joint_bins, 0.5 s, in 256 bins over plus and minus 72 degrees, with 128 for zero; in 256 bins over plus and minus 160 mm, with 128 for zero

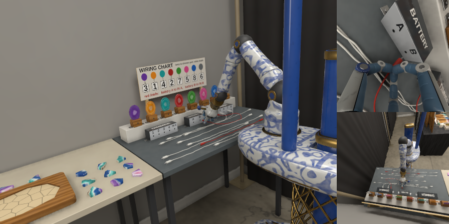R joints 16 43 11 115 6 -16 45, 626 -58 847, 62 -2 -78, 36 -88 31, 0, tips 0 -8 134, 5 4 130, -7 7 134. Torso joints 543. Base. Camera -491 943 1347, 81 -52 -26, -56 -82 -11

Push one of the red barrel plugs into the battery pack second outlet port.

126 129 127 126 129 129 128 9 128 128 128 128 128 128 128 128 128 128 128 128 128
